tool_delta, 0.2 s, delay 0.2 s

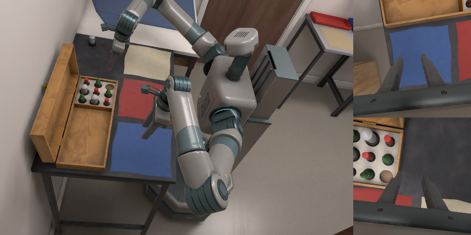R -104 957 1061, -25 97 -1, -3 0 100, 48. L 87 876 640, -24 97 0, -2 0 100, 44. Base. Camera 1054, 18 76 63, 97 -23 0

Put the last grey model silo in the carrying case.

R540590511499500500500 L500500500 B500500500
